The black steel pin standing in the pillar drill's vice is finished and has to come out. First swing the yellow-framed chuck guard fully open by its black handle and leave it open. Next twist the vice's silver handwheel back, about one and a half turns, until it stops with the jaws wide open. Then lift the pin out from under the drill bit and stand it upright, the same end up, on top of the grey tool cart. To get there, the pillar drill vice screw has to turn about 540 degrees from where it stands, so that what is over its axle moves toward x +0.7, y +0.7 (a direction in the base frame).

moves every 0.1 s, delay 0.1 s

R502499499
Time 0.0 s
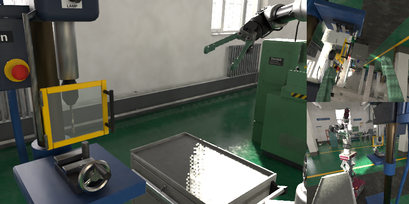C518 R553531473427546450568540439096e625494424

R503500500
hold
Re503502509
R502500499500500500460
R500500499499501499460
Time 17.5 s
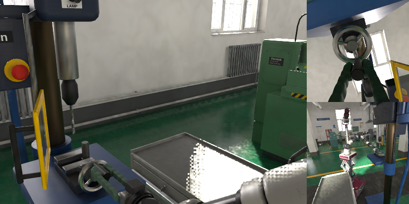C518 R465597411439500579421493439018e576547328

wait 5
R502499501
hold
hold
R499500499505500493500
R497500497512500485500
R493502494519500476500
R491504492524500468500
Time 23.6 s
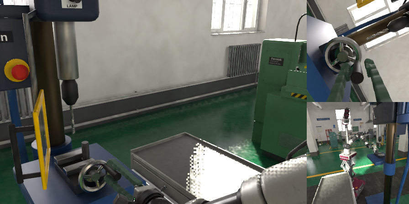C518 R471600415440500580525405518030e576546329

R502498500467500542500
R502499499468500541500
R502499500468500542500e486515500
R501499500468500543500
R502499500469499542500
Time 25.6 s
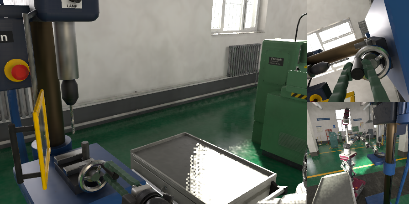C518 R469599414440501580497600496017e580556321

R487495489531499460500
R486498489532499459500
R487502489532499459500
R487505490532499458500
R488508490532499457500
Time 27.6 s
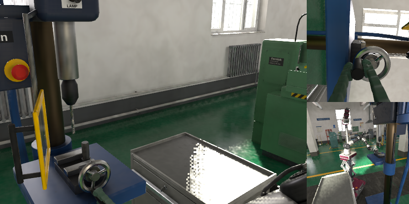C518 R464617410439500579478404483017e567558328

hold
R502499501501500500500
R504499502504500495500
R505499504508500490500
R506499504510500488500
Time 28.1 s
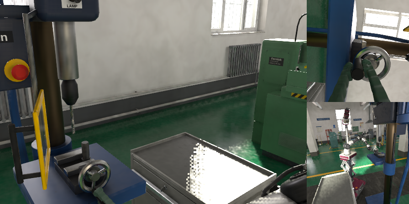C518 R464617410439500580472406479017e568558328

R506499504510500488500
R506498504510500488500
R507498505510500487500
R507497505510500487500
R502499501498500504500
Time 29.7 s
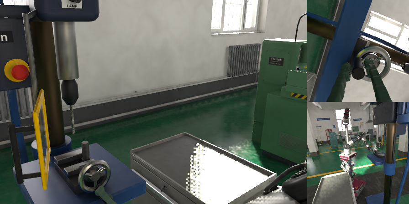C518 R466617411439500579456417467029e568558327

hold
R502499499
hold
hold
R506499495
R510499489
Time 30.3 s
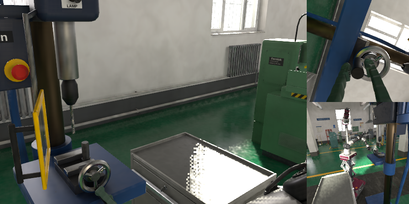C518 R467617411439500579456417467029e568557327

R518498483499499500500
R524494482495499501500
R527482497484497504500e519473503
R527472516473496507522e522453515
R524470524469496508500e517446527
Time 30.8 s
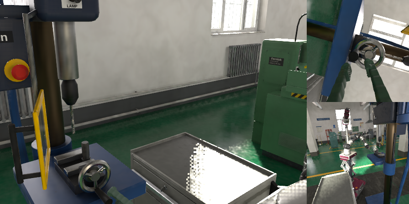C518 R477612406436511576461410479029e580549325

R519471524469498507500e511444539
R516473521470499507500e507442554
R514474519471500507500e505443566
R514474520471500507500
R513473519470500508500
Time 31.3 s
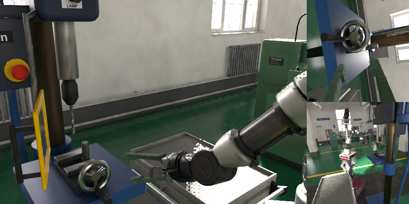C518 R486598417430541559473409532051e595513351

R513471517468501508500e517464586
R513470518467501507500e521474589
R509475515473501506500e513488562
R505483509483501504500
R501489502490501502500
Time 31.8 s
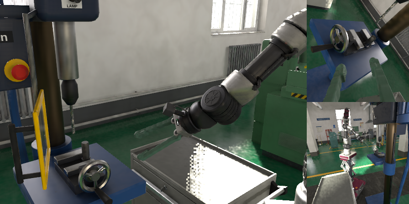C518 R490587428425558533484436575051e612493403

R500491500493501501500
R502491504493501501500
R502490504492500501500
R502489502492500501500
R503489502493501501500
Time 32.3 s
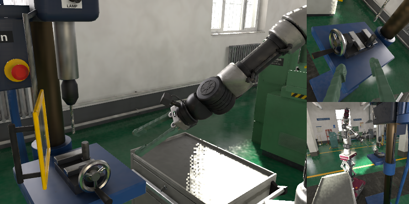C518 R488587430425561525485448584051e613493407

R503489503493501501500e483502483
R503489502493501500500e482502485
R503491503492502499500e479502487
R498492505491502499500e473503487
R484501516484506496500e446508476
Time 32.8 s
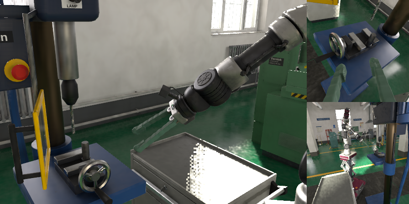C518 R488585432426565517487461591051e614493408

R469510527475511492500e413519462
R458508524476514491500e398530455
R459509519483516490500
R463511517489517490500
R465513515492519491500e411558470
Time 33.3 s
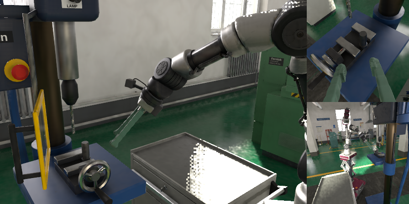C518 R469591445440580508507496600051e583501393

R470512511496517492500e426557477
R479508505499512495500e446546488
R491503503500508498500e464532497
R499499502
hold
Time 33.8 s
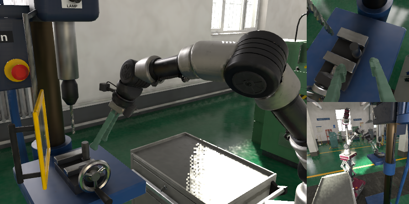C518 R457596450453587515530500595051e557519383

hold
hold
hold
hold
R502497499
hold
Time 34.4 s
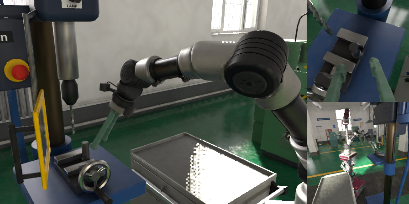C518 R457596450453587515530500595051e558519383

hold
hold
R497501501
R491506503
R484511505
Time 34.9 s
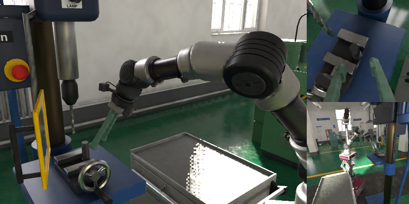C518 R456597450453587515530500595051e557520383

R480514506
R481513506
R485510505
R488507504
R491504503
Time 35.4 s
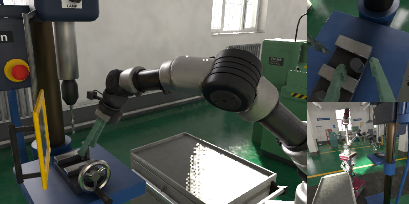C518 R445604453453587515530500595051e547528387

R496501502
R500499500
hold
R502498499500500501461
hold
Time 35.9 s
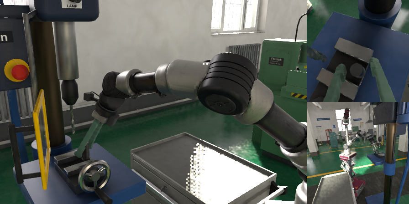C518 R443605454453587515530500595050e545530388

R502498500
hold
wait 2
R503493500
R505488499
R508481498
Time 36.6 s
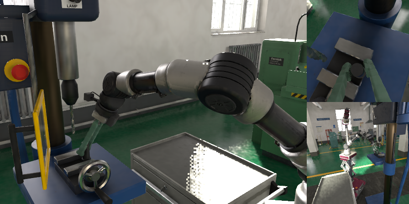C518 R443605454452587515530500595025e545530388

R512479496
R520483495
R528489495
R537492498501501500500
R544493503
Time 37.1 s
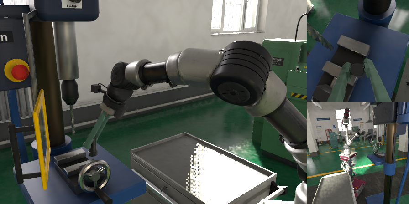C518 R451598452452586515530500595025e553523385

R552494505500502499500
R558493507
R561493506500502499500e523483504
R562493506500503499500e525483505
R563492507e525486504
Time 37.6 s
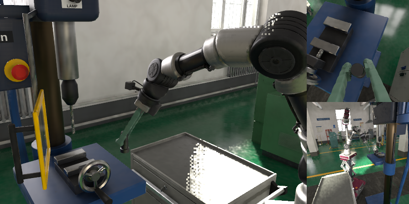C518 R478596454452586517533500594025e573508384

R562491506500502499500e526488503
R564489505501502500500e528490499
R564490505501503499500e523494493
R563494506500503498500e515497491
R561498510500503498500e509499492
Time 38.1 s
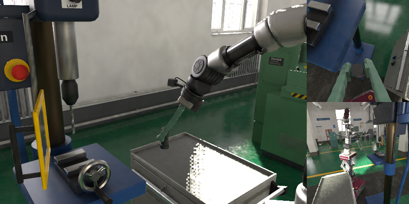C518 R512594458453586519537500593025e600497387

R558503518501505499500
R559508527501507499500
R554516533500508499500
R546522537500510498500
R533520532500509498500
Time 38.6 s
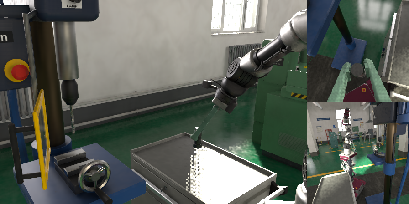C518 R540598469455586522545500589025e608495388

R523515524500507498500
R519511518501505498500
R517509519501505499500
R519512528500509500500
R511513526501507502500
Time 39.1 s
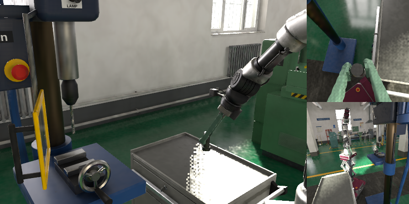C518 R549609485461588528556499583025e616493412

R508516524501506502500
R508520528501507501500
R509526537501509500500
R514532547500510499500
R519535553500513499500
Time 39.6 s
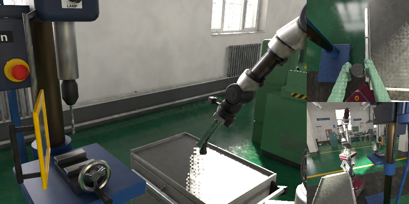C518 R548622501462586533566500575025e620498439

R514534550500512499500
R509534547501511500500
R509534549501511499500
R510534549501511499500
R509533548501511499500
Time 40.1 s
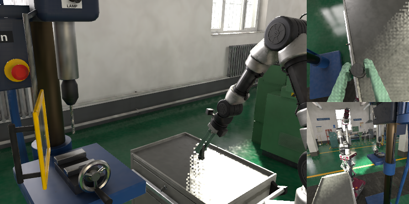C518 R554642529470587540580501559025e607512462

R509534548501511499500
R509534546501510499500
R508534541501509500500
R506533532502508500500
R505532521502505499500
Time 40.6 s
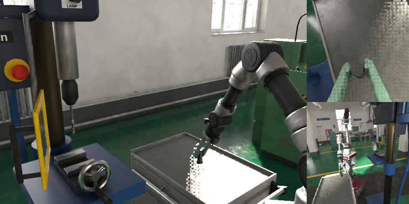C518 R557662553478587544590501543025e598531480

R503531512501503499500
R502529505e470532508
R502525501e472528505
R503517499e476522503
R502508499e479515500
